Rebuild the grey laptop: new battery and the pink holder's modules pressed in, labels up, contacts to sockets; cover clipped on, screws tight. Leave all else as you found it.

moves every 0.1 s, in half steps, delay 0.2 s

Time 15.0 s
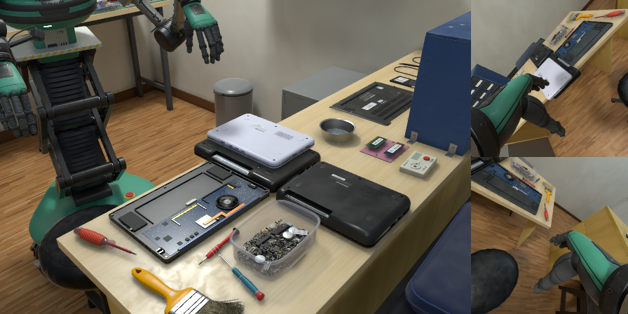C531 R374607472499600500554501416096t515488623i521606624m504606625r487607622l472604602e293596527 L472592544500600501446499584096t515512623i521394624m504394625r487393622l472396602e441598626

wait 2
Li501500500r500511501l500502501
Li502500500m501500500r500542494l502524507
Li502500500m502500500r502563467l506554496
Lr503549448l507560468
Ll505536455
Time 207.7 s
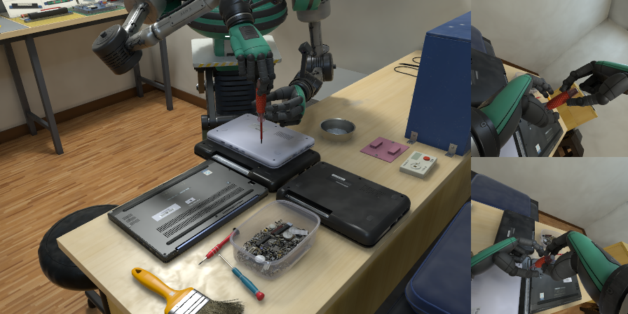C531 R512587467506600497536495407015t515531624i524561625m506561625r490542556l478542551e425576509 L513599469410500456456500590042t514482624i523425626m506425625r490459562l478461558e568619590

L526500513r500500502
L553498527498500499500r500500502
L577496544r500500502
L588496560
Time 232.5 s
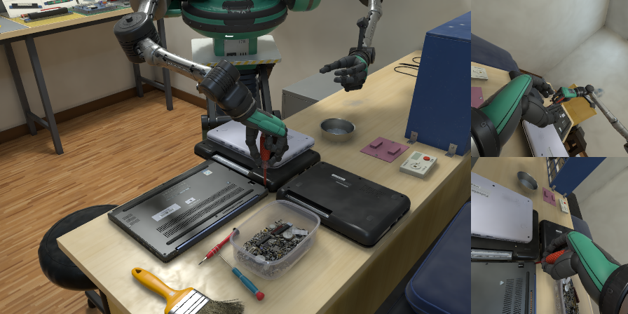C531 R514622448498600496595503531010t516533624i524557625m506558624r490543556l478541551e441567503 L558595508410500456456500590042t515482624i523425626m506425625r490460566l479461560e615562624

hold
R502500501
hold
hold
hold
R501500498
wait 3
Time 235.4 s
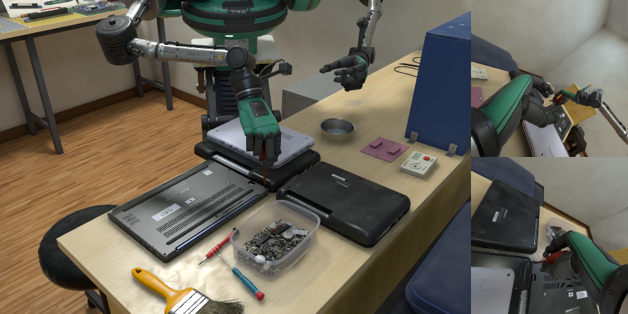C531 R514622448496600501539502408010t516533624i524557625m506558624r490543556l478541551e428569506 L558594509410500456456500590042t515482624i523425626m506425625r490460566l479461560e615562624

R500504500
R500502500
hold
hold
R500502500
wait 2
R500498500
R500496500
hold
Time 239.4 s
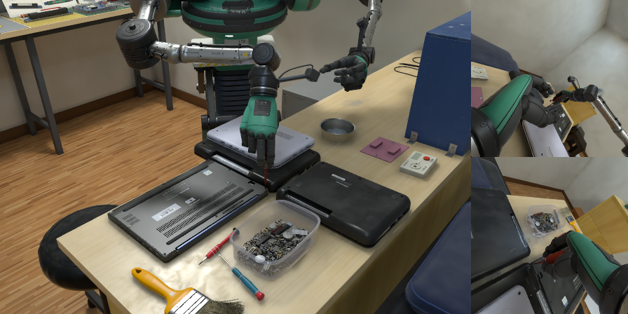C531 R514622447498600504477504403010t516533624i524557625m506558624r490543556l478541551e440572505 L558594509410500456456500590042t515482624i523425626m506425625r490460566l479461560e615562624

R499504502500578503500
R499504502502564501500
R500504500500550500500
R500504500500528500500
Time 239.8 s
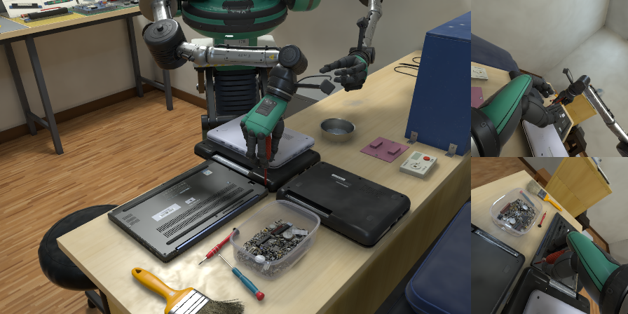C531 R514622448500600505427503432010t516533624i524557625m506558624r490543556l478541551e457573506 L558594509410500456456500590042t515482624i523425626m506425625r490460566l479461560e615562624

hold
hold
R499498502
R500492500500492500500e489486491
R500492500500454500500e448486481
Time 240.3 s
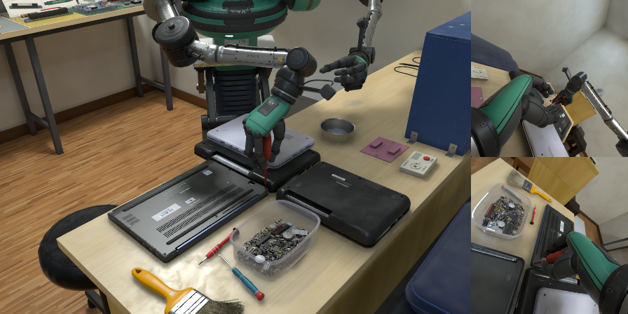C531 R514622448501600504416503446010t516533624i524557625m506558624r490543556l478541551e464572507 L558594509410500456456500590042t515482624i523425626m506425625r490460566l479461560e615562624

R500494500500414500500e408494480
R497500503500392500500
R497498503500386500500
R499498504500386500500
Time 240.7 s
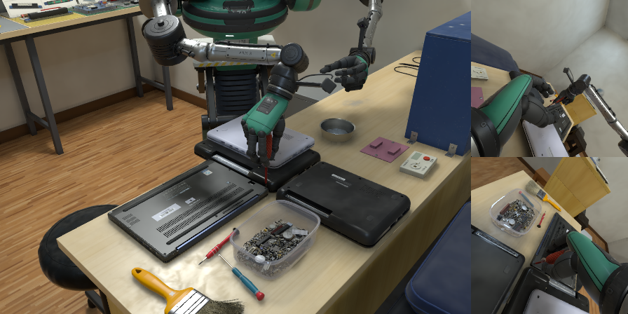C531 R515621448499600504437503422010t516533624i524557625m506558624r490543556l478541551e454570505 L558595508410500456456500590042t515482624i523425626m506425625r490460566l479461560e615562624

R500498503501386498500
R500498503501386498500
R499498502500388497500
R500498500500394497500
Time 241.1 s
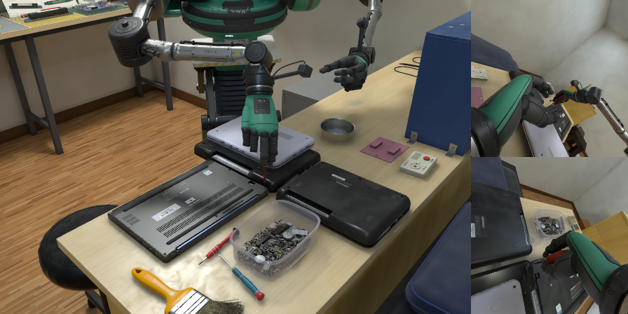C531 R514621448495600503514504401010t516533624i524557625m506558624r490543556l478541551e434570505 L558594508410500456456500590042t515482624i523425626m506425625r490460566l479461560e615562624

R498498499500400497500
R498496499500404497500
R498496499500406497500
R501498498501404496500
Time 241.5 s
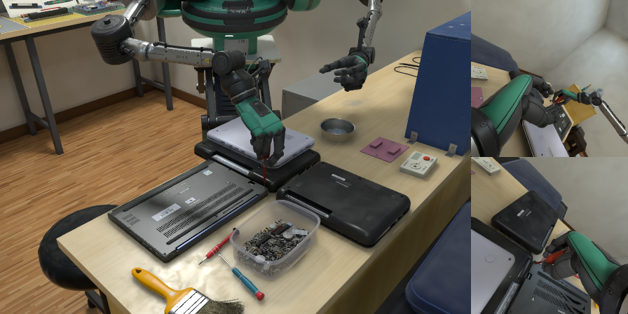C531 R514622448494600500579505439010t516533624i524557625m506558624r490543556l478541551e425569506 L558594508410500456456500590042t515482624i523425626m506425625r490460566l479461560e615562624

R501500498501400498500
R503500500501404498500
R502498501500440497500
R502496501500478497500
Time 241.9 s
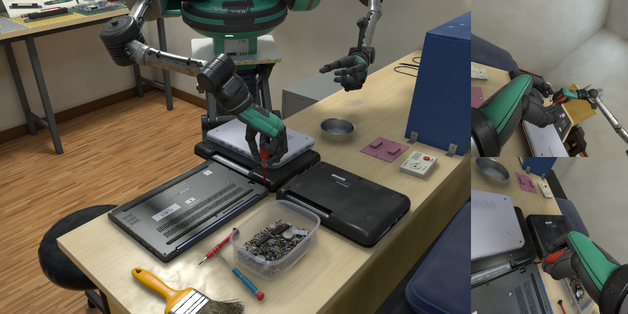C531 R514622448496600497600504504010t516533624i524557625m506558624r490543556l478541551e434570505 L558594508410500456456500590042t515482624i523425626m506425625r490460566l479461560e615562624

R497498500
hold
hold
R500500497
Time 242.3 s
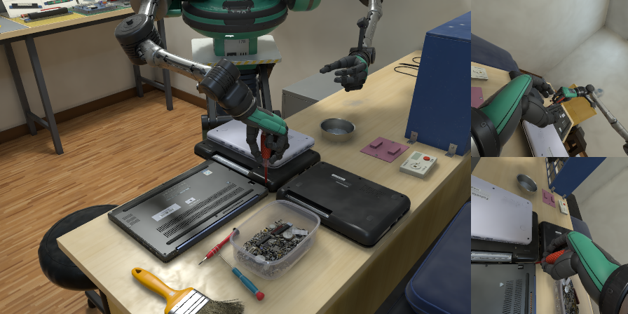C531 R514621448499600497595502531010t516533624i524557625m506558624r490543556l478541551e441569504 L558594508410500456456500590042t515482624i523425626m506425625r490460566l479461560e615562624

R498500496500500503500
R500498497
hold
R500502500
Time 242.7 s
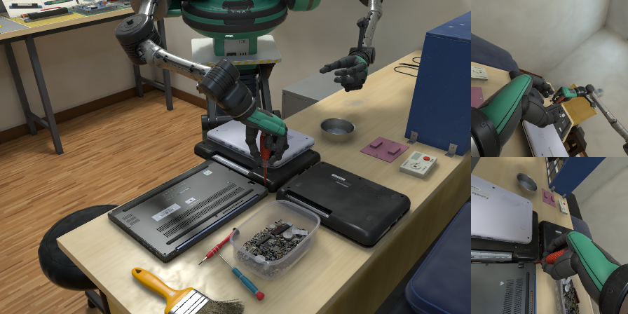C531 R514622448498600497595503531010t516533624i524557625m506558624r490543556l478541551e442568503 L558595508410500456456500590042t515482624i523425626m506425625r490460566l479461560e615562624

R500504500
R500504500
hold
hold
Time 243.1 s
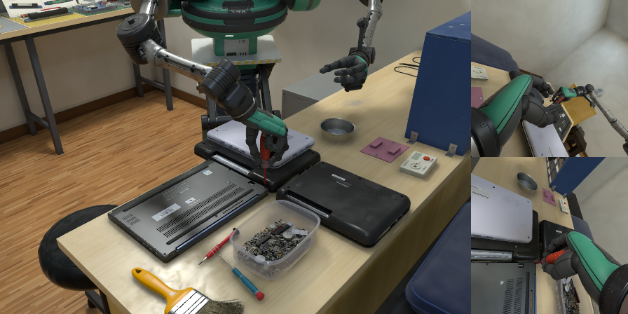C531 R514622448497600497595503531010t516533624i524557625m506558624r490543556l478541551e442568503 L558595508410500456456500590042t515482624i523425626m506425625r490460566l479461560e615562624

hold
hold
R500500500
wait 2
R502502501
R503502500
hold
Rt502515495i499496498l501501499
hold
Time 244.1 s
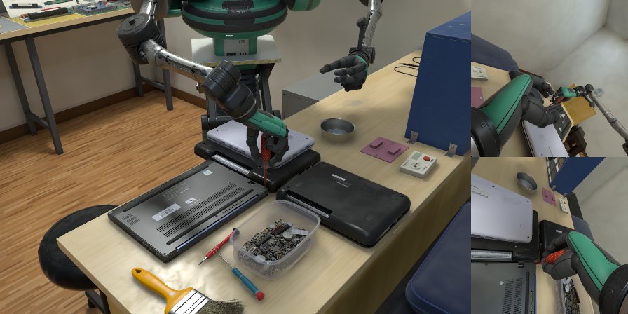C531 R514622448497600497595503531010t516533624i524557625m506558624r490543556l478541551e443568503 L558594509410500456456500590042t515482624i523425626m506425625r490460566l479461560e615562624

hold
hold
R502502501
hold
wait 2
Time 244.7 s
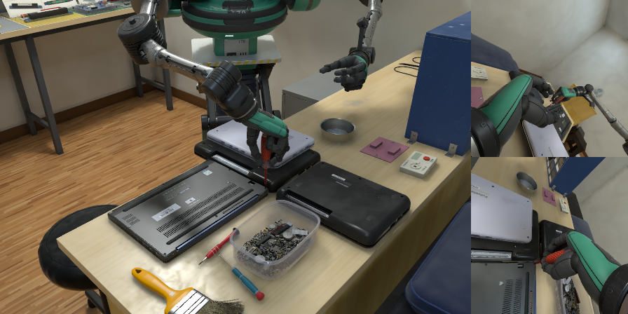C531 R514622448497600497595504531010t516533624i524557625m506558624r490543556l478542551e443568503 L558594509410500456456500590042t515482624i523425626m506425625r490460566l479461560e615562624

R500500500
hold
hold
R500500497
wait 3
Rt500515495
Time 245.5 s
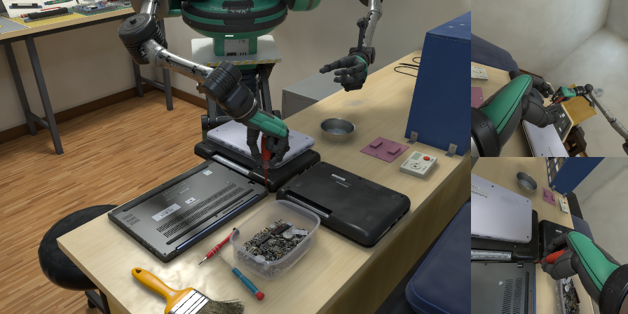C531 R514622447497600497595503531010t516533624i524558625m506558624r490543556l478542551e443568503 L558594509410500456456500590042t515482624i523425626m506425625r490460566l479461560e615562624

hold
hold
R498500499
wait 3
R500502500500508500500
R500502500500522500500
R497504500500538500500
R496504499500552500500
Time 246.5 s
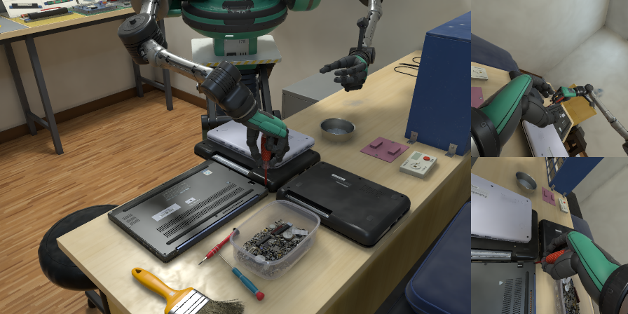C531 R514622447497600497596503529010t516533624i524558625m506558624r490543556l478542551e443568503 L558595508410500456456500590042t515482624i523425626m506425625r490460566l479461560e615562624

R496504502500566500500
R496506502500578500500
R496506502501584498500
R496506502501588498500
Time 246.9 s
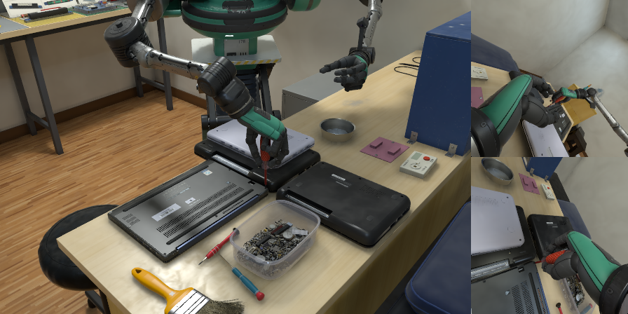C531 R514622447496600498600504493010t516533624i524558625m506558624r490543556l478542551e432571505 L558594509410500456456500590042t515482624i523425626m506425625r490460566l479461560e615562624

R496506505500588500500
R497506503502586501500
R499504504502578501500
R500506503500564500500
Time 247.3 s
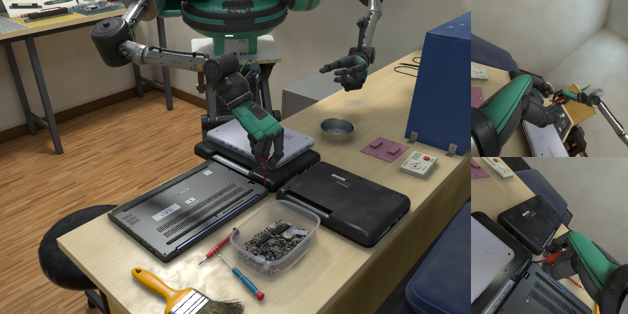C531 R513622447496600500577503437010t516533624i524558625m506558624r490543556l478542551e424571507 L558594509410500456456500590042t515482624i523425626m506425625r490460566l479461560e615562624

R499506502500544500500
hold
R500504500502506501500
hold
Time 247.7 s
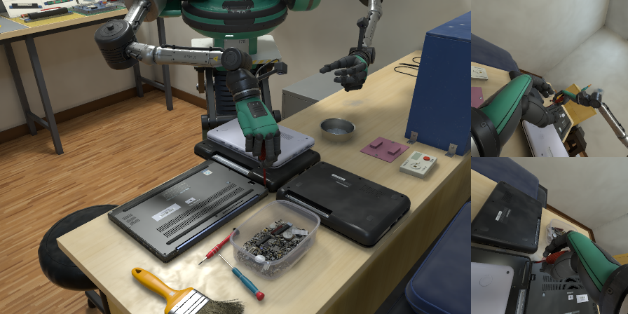C531 R513622448498600502541503409010t516533624i524558625m506558624r490543556l478542551e427573507 L558594509410500456456500590042t515482624i523425626m506425625r490460566l479461560e615562624

hold
R499506502500508500500
R499504502500520500500
R500504503502534501500
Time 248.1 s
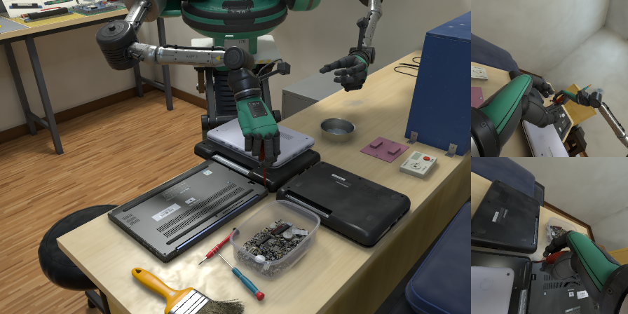C531 R513622448498600502539503408010t516533624i524558625m506558624r490543556l478542551e428573507 L558594509410500456456500590042t515482624i523425626m506425625r490460566l479461560e615562624

R502506501502544501500
R502506501502558501500
R502504501502574501500
R503506503499584502500t499515495i499496499
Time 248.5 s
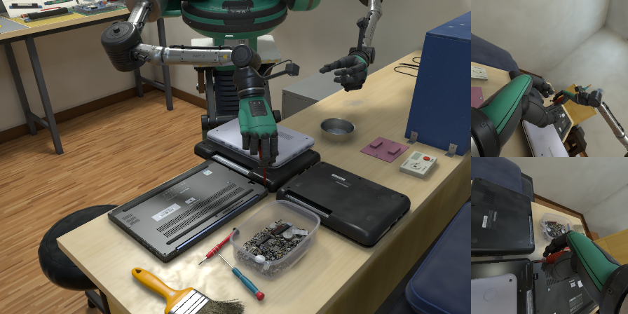C531 R513622448498600503518503402010t516533624i524558625m506558624r490543556l478542551e431574507 L558594509410500456456500590042t515482624i523425626m506425625r490460566l479461560e615562624

R503506503499590502500
R503504503502590501500
R502504501502582501500
R502504501500570503500
